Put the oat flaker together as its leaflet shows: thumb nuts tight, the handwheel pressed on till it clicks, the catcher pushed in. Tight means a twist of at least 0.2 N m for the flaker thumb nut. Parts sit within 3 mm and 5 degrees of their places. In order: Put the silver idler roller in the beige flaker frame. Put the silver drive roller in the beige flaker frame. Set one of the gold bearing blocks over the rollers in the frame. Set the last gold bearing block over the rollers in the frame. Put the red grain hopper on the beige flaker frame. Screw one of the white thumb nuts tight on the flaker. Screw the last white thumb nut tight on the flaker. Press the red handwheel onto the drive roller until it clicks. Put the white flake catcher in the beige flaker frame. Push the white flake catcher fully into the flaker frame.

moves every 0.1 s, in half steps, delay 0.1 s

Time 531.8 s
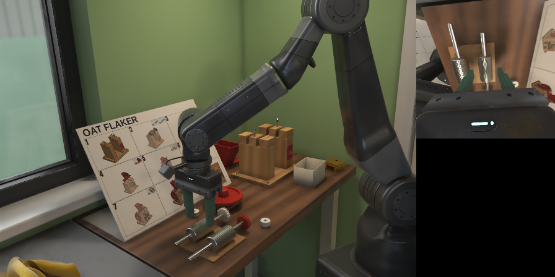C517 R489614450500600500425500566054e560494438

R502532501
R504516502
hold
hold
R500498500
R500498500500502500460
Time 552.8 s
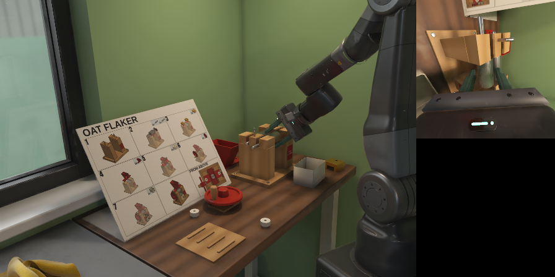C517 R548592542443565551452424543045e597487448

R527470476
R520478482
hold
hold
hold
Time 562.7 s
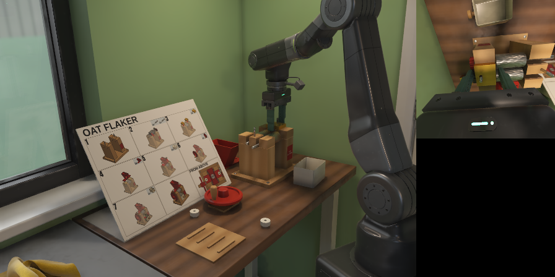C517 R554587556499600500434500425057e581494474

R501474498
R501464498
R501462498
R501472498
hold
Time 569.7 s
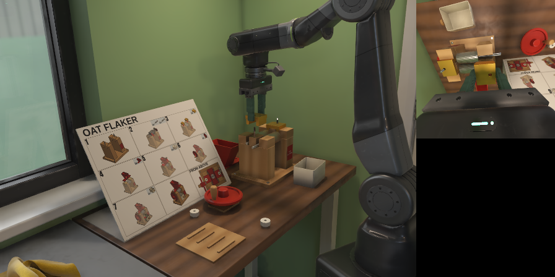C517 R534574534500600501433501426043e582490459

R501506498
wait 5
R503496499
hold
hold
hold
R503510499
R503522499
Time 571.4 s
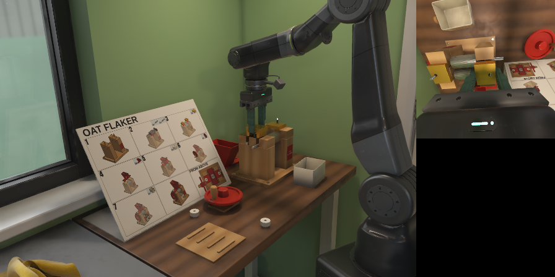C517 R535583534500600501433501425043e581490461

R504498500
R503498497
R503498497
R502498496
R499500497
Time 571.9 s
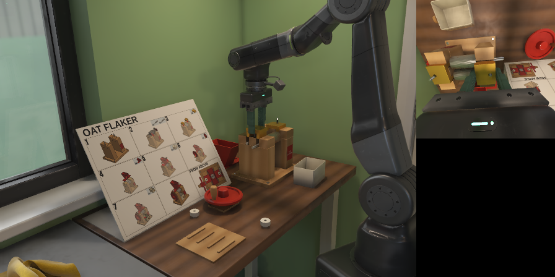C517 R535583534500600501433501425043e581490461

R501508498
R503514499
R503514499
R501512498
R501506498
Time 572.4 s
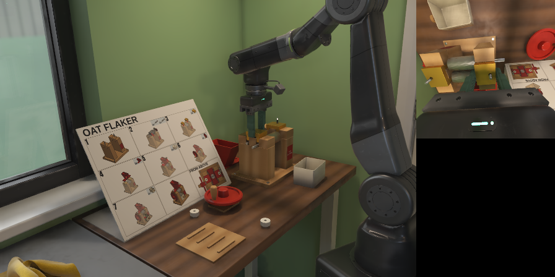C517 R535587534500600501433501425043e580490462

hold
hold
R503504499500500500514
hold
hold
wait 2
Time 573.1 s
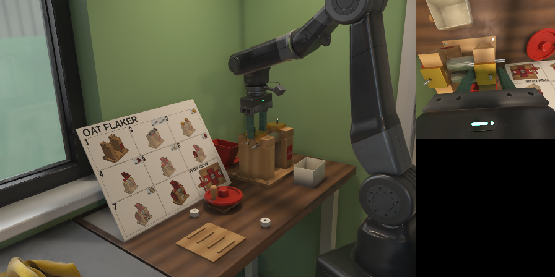C517 R535587534500600500433500425058e579491462

hold
R501490498
R501474498
R501464498
R500462500
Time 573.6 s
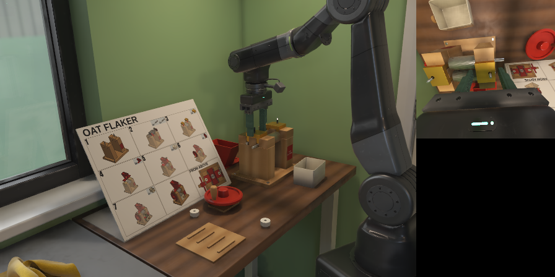C517 R535583534500600501433500425057e581490461

R500472500
hold
R503496499
hold
hold
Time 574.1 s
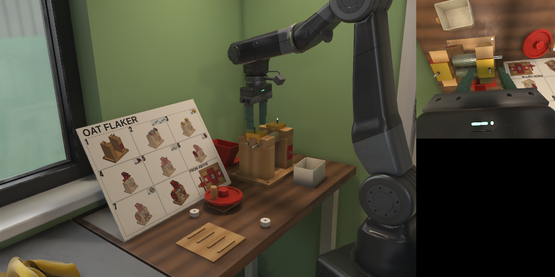C517 R535579534500600501433500425057e581490460

R483506521500500500522
R463512548
R449520572
R440522583500502500500
R436522588
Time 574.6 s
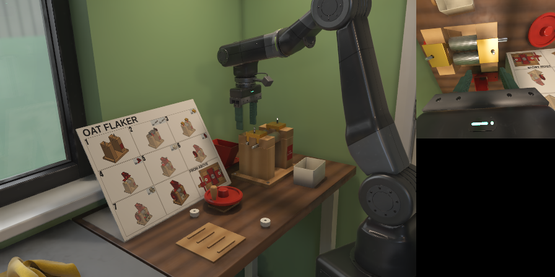C517 R526582546500600500433500425074e574493469

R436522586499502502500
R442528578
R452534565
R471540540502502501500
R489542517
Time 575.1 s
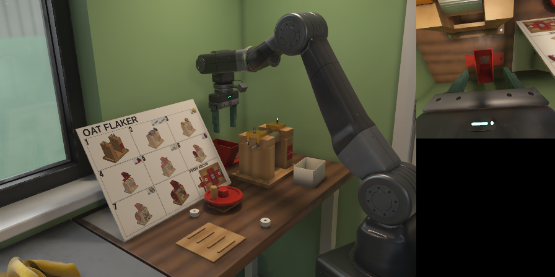C517 R510590567500600499432499426079e557508489

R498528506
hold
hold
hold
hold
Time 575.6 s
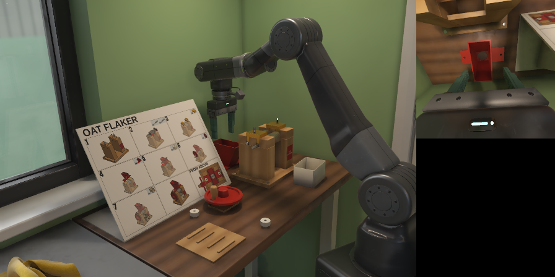C517 R509596569500600500432500427079e555511492

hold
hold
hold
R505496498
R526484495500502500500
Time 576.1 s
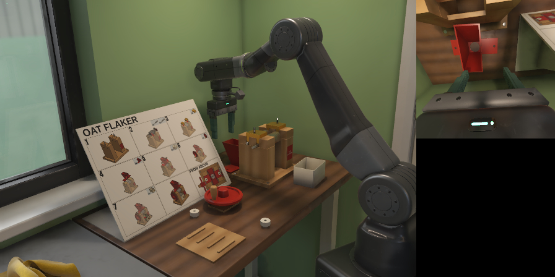C517 R509595568500600500432500427079e555511492

R548474494500504500500
R559474492500504500500
R555488492500504500500
R536510495500504500500
R519528497
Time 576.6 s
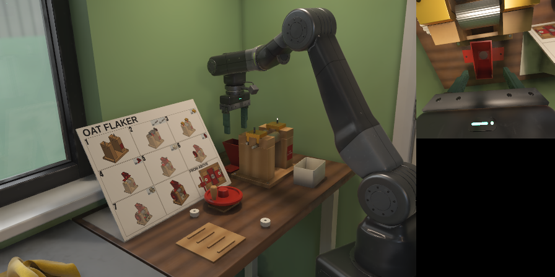C517 R522592567500600500429500429079e562505489

R507524499
hold
hold
hold
R503522497
R505546498
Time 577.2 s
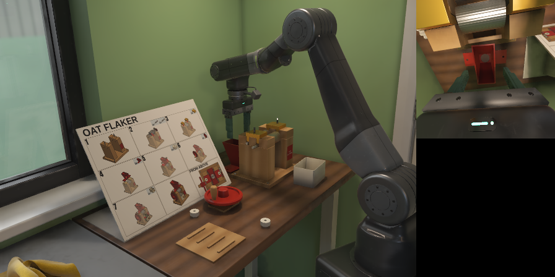C517 R523596567500600500429500430079e562506489

R505558498
R503554499502500501500
R501544498
R501528498
R501514498
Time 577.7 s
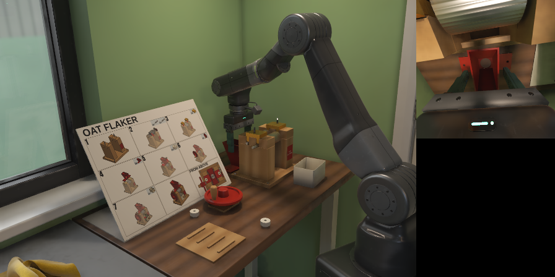C517 R523609567500600500429500430079e560508492

hold
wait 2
R503498499500502500460
R503498499500502500460
R503498499500500500460
R501498498500498500460
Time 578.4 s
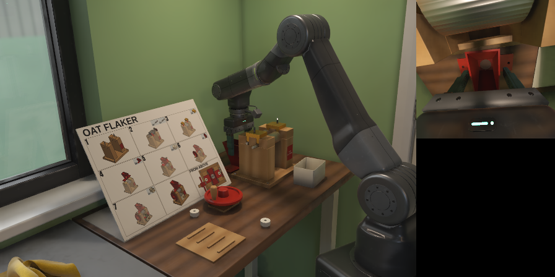C517 R523611567500600500428500430059e560509493

R501498498500500500490
R501498498500500500490
R501486498500500500490
R501464498
R501448498
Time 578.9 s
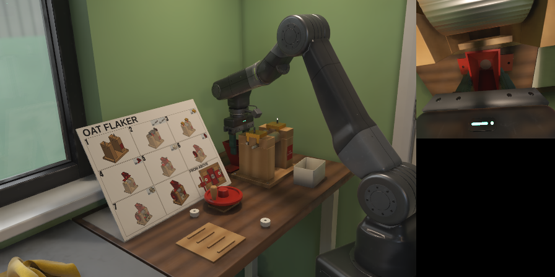C517 R523610567500600500429500430055e560509493

R503446499
R503458499
hold
R500494500
hold
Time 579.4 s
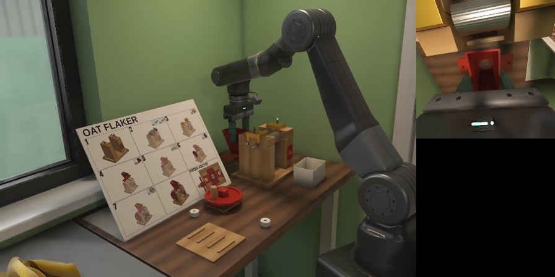C517 R523600567500600500429500430055e562506490

hold
hold
hold
R501466498
R503432497
R505404493
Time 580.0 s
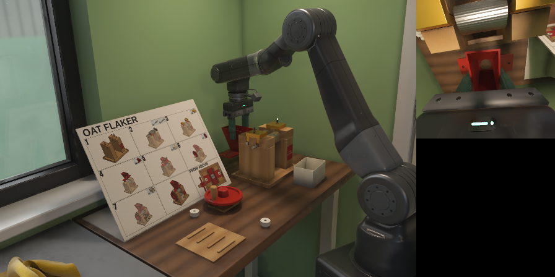C517 R523595567500600500429500430055e562506489

R511392489
R526390474500498500500
R542400457500496500500
R557418439500494500500
R566436430500494500500
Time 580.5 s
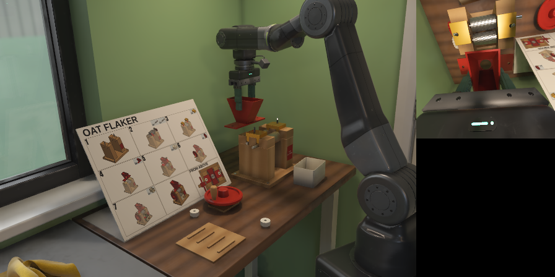C517 R532566558500600501431500428055e574496475

R566454430500494500500
R557470441
R537498461500498500500
R519520480
R506518492498498499500
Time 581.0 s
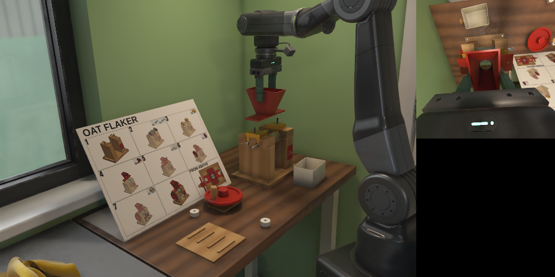C517 R544561545499600501433500426055e584490462

R501506498
hold
hold
R501508498
R500516500
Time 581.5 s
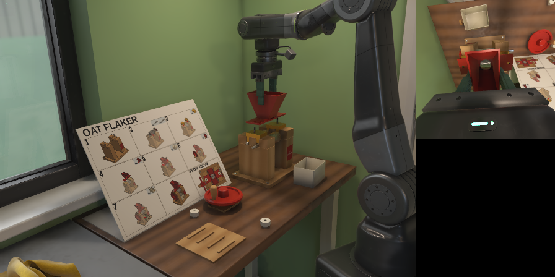C517 R544564545500600500433500425055e584490462

R500518500
R503516499
R503516499
R501514498
R498510499
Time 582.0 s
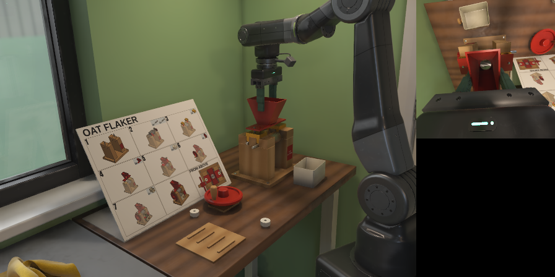C517 R544569545500600500433500425055e583490463

R500504500
hold
R504502500
R503502497
hold
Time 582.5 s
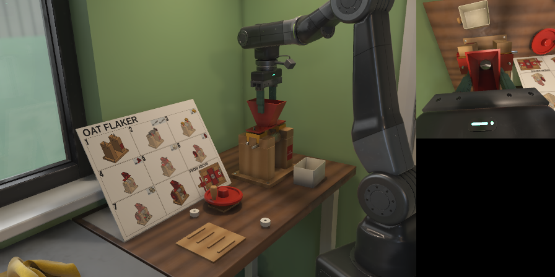C517 R544569545500600501433500425055e583490463

R500502496
R500504496
R499506497
R502504501
hold
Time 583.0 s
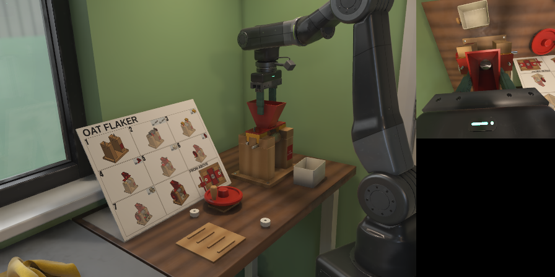C517 R544571545500600500433500425055e583490464

hold
hold
R501502498500500500517
hold
hold
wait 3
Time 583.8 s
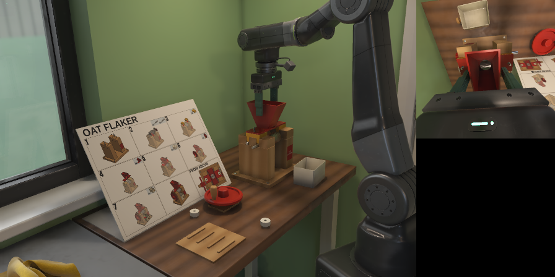C517 R544571545500600500433500425072e583490464

R503484499
R503462499
R501446498
R501444498
R501460498
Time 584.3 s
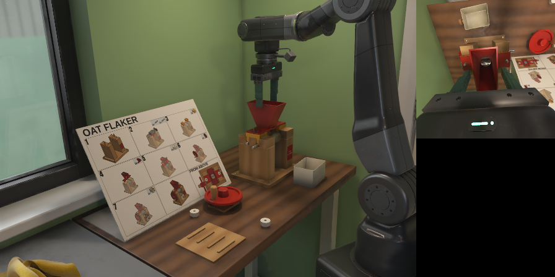C517 R544563545500600500433500425072e584490463

R501482498
hold
hold
R496492468500500500476
R490484435
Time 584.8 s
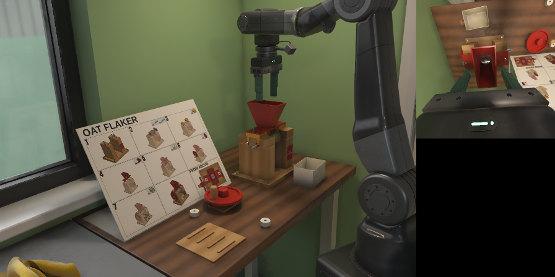C517 R544559543500600500433500425072e585489460

R487476406
R483476389500498500500
R482480380
R482486380
R481492382
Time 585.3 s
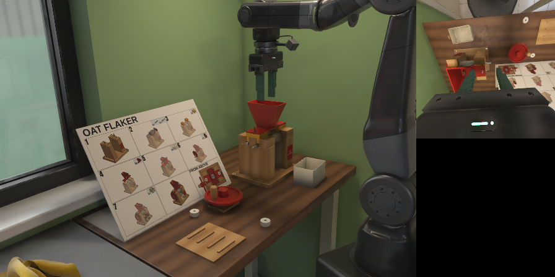C517 R540554517500600501434501425048e595487445

R481500382500498500500
R481518384
R482540391497498501500
R485564405
R487584421
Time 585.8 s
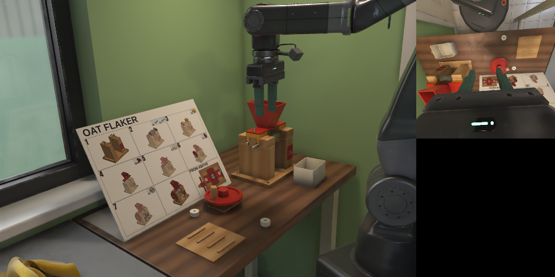C517 R535559486500600501435501424048e610487436

R488598435
R489606443
R490608446
R492608447499498502500
R493610449
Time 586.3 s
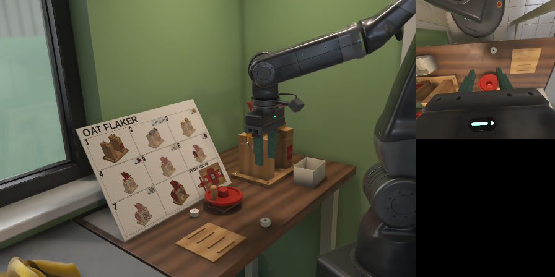C517 R531590467500600501436501423048e608487439

R492606456
R494590472
R497570486
R500540496
hold
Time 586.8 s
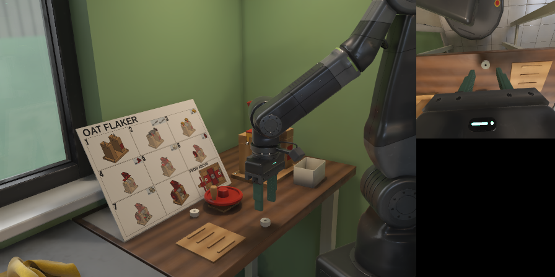C517 R530611460500600501436501423048e594487441

hold
hold
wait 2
R499500502
hold
R499500502
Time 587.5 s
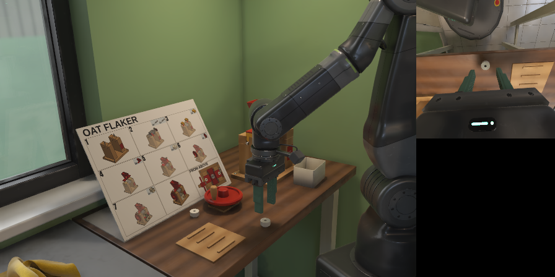C517 R530611460500600501436500423048e593487441

hold
hold
hold
R502520501499500497500
R503538499499498497500
R500544500
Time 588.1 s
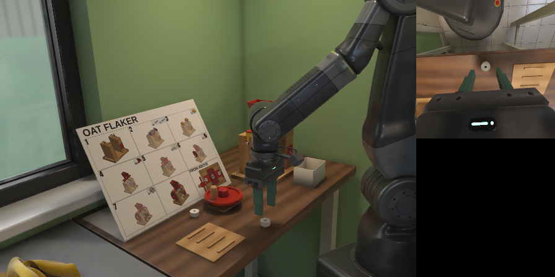C517 R530614461501600500436501423048e590487441

R502540501
R502532501
R502522501
R503512499
hold
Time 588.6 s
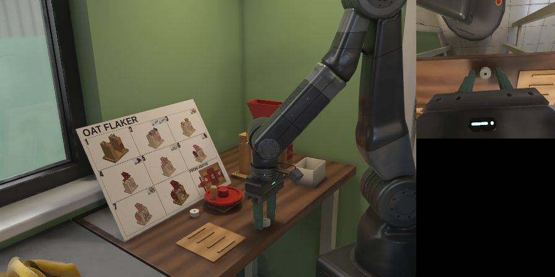C517 R530623460501600500436501423048e579488442

hold
hold
R499500502500500500460
R499500502500500500460
R502500501500500500460
hold
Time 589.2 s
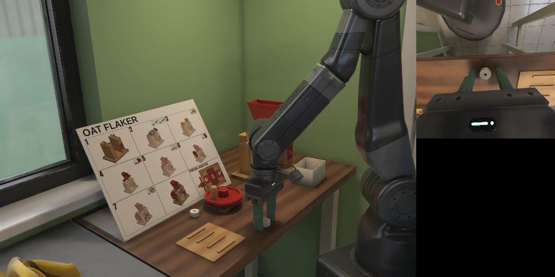C517 R530623460501600500436501423027e579488442

R502498501499500502473
R500498500
R500488500
R500466500
R502452501
